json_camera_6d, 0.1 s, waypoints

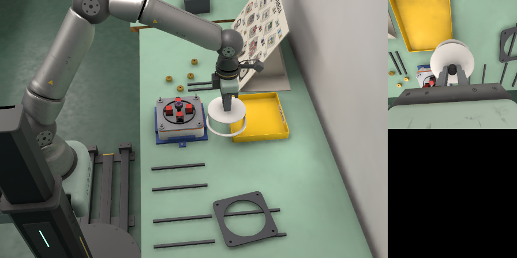R 99 -76 1331, 3 68 73, 10 73 -68, 21. Base. Camera 1912, -3 -68 -74
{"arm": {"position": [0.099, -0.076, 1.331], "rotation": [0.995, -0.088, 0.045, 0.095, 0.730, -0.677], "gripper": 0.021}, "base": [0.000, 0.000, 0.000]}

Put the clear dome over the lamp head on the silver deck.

{"arm": {"position": [0.019, -0.125, 1.348], "rotation": [0.995, -0.090, 0.042, 0.095, 0.734, -0.672], "gripper": 0.000}, "base": [0.000, 0.000, 0.000]}
